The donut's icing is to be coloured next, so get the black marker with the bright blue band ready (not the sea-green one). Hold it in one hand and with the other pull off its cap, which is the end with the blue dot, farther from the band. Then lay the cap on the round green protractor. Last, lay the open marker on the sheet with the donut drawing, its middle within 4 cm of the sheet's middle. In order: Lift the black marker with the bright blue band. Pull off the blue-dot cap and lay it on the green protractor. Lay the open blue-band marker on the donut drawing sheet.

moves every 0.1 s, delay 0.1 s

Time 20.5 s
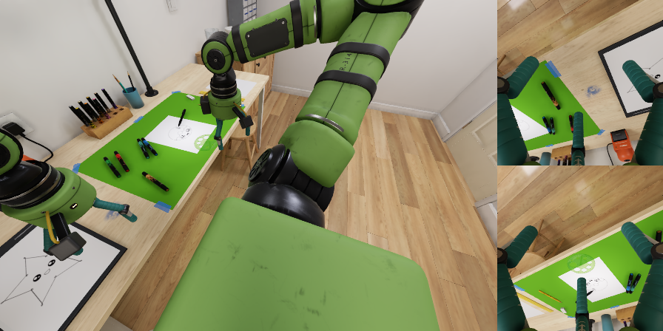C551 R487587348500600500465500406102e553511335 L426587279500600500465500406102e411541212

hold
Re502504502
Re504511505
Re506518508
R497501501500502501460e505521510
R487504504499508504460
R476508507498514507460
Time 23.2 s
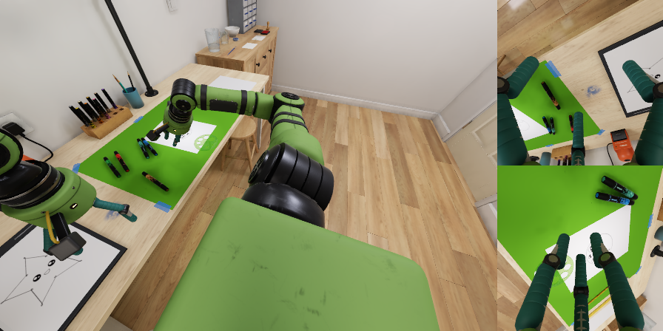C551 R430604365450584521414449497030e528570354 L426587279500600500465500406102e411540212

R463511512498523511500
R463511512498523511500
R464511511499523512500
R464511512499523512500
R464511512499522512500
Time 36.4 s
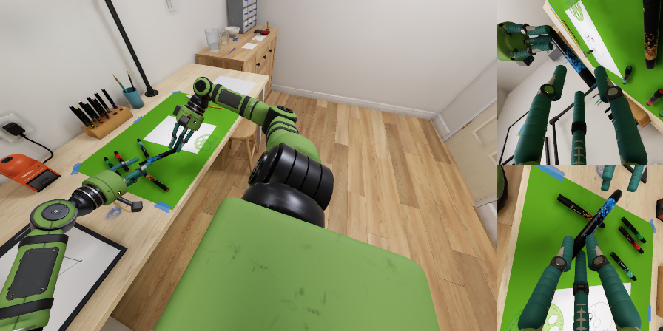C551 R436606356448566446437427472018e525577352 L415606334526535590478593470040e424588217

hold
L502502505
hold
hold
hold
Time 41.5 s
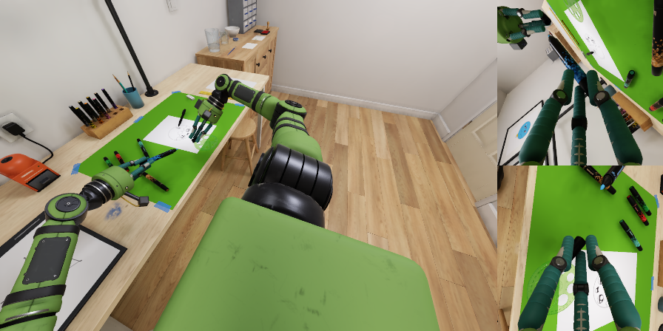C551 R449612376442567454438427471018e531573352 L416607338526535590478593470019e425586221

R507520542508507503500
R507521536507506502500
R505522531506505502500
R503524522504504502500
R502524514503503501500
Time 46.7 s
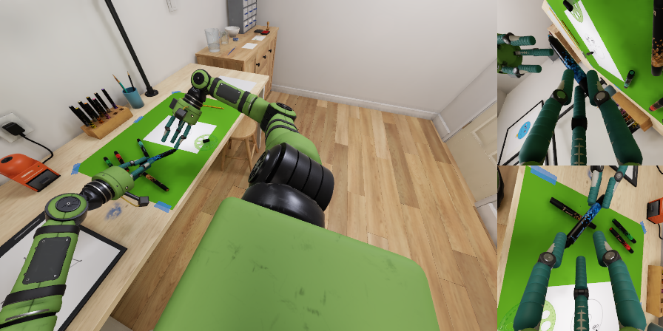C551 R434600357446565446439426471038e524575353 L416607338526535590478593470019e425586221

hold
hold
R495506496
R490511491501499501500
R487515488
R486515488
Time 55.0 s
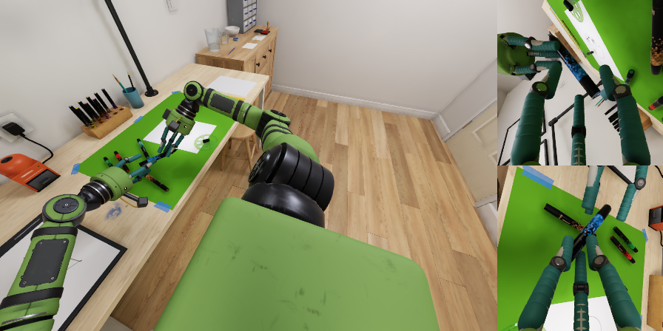C551 R428606351446564445441425469019e521580351 L415607336525535590478593470052e424587218

R497507536503513500500 L488477458500500500537
R496509550504518500500 L489474461
R495511559505521500500 L491475466
R494511564505523500500 L492477471e486491472
R494512566506524501500 L494482479
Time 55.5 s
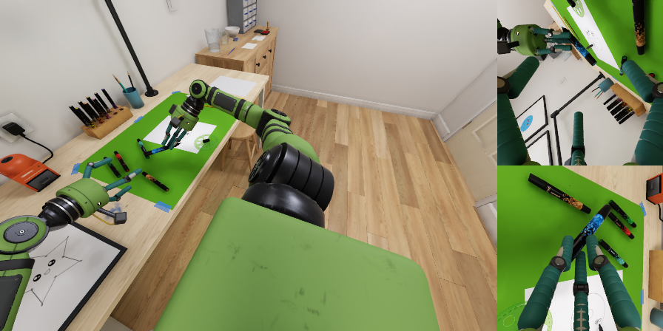C551 R427609365438566458437426478019e521579351 L411598321525535590478593470102e416587203

R494512566506525501500
R495513567506525501500
R495513567506525500500
R496514565505524500500
R496515561505522500500
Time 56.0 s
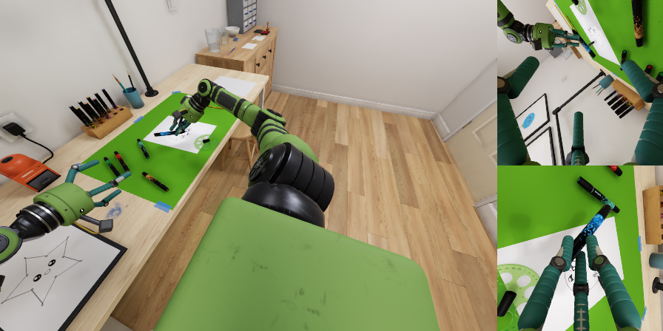C551 R424614393427567488432426496019e514579351 L410594315525535590478593470102e414585197

R497520551505519500500
R497527537504514500500
R498532523503509500500
R499533511
R499528504
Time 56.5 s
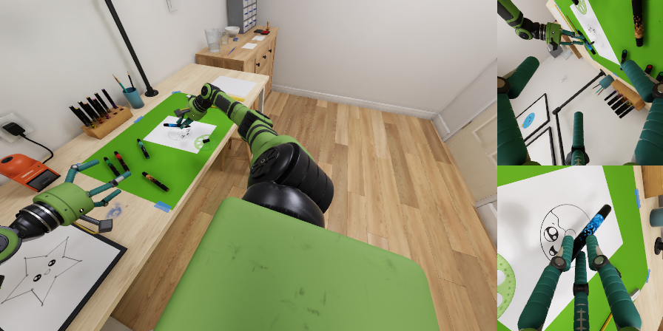C551 R423622410426567506433426506019e507580350 L410594315525535590478593470102e414585197

R500522501
R500515500
hold
hold
hold
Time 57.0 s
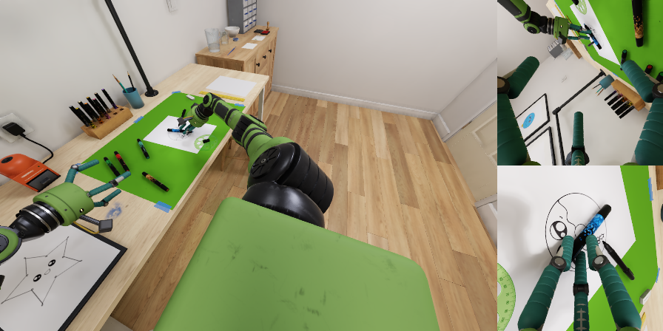C551 R423631411426567508433426507019e503582349 L410594315525535590478593470102e414585197

hold
hold
hold
hold
hold
R500500500
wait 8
R500500500500500500510
R500500500500500500506
hold
R500500500
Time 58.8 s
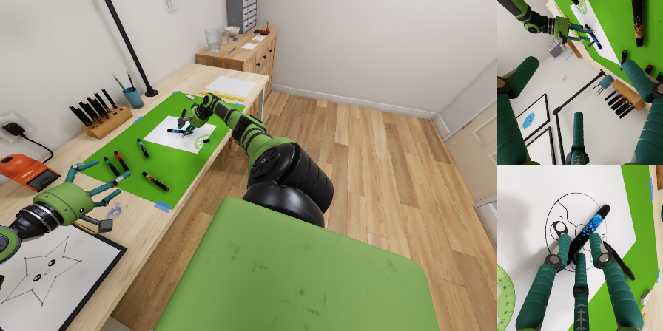C551 R423631411426567508433426507028e503582349 L410594315525535590478593470102e414585197

R501497500
R503489500
R506478500
R510465499e528490509
R514456498500500500540
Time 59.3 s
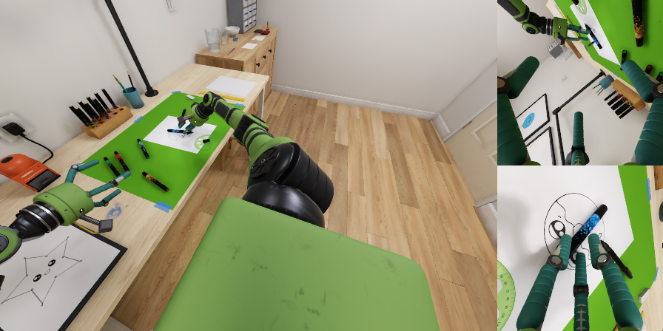C551 R424628411427567508433426507025e505582349 L410594315525535590478593470102e414585197

R517451497500500500540
R518451497499500500540
R517454497499500500540
R516459498499499500539
R513466498500499500500
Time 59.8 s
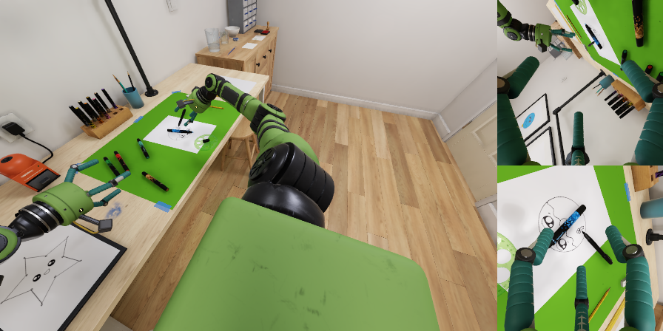C551 R430610410427567508433426507078e518575353 L410593315525535590478593470102e414585197

R511473499
R507484499
R503491499
hold
hold
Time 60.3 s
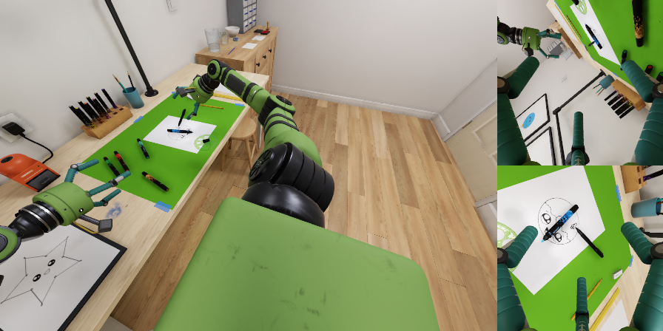C551 R434600410427567508433426507101e523570354 L410593315525535590478593470102e414585197

hold
hold
hold
hold
hold
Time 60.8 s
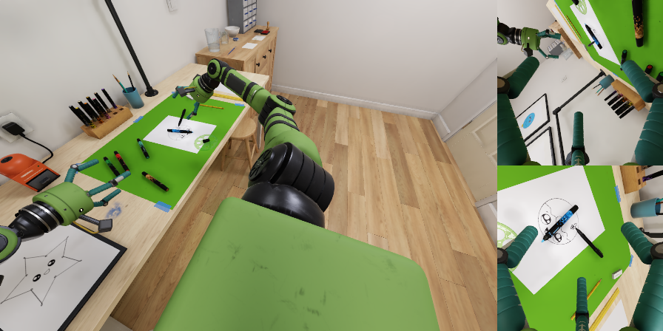C551 R434599410427567508433426507101e523570354 L410593315525535590478593470102e414585197

hold
hold
hold
hold
hold
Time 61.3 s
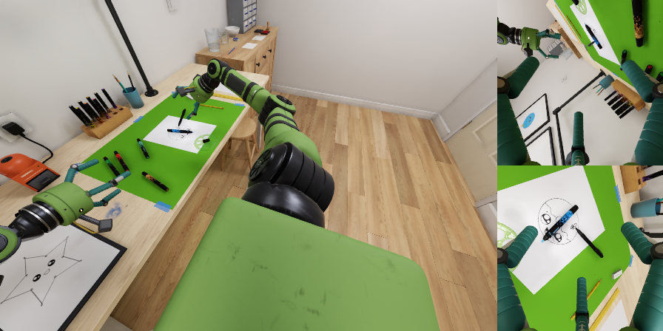C551 R434599410427567508433426507101e523570354 L410593315525535590478593470102e414585197

done
